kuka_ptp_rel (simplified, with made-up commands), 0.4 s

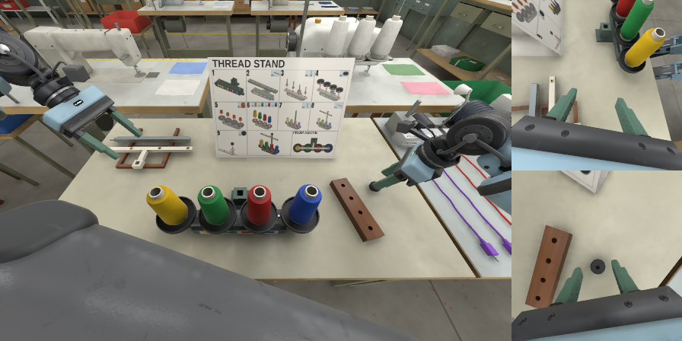R joints 98 47 -63 94 -101 86 -20, 579 -248 816, 12 23 -97, 89 -47 0, 52. L joints 134 90 -96 104 -55 86 -75, 411 420 923, 1 -58 -82, -100 -2 0, 70. Torso joints 328. Base. Head 17 53. Camera 210 22 1220, 57 17 -80, 29 -96 0

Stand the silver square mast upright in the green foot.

R: PTP_REL {A1 0.11, A2 -0.13, A3 -0.43, A4 -0.50, A5 0.39, A6 -0.17, A7 -0.76}
L: PTP_REL {A1 3.40, A2 -7.58, A3 -7.47, A4 -24.11, A5 3.66, A6 2.05, A7 -9.95}
SET_torso({t1 1.2})
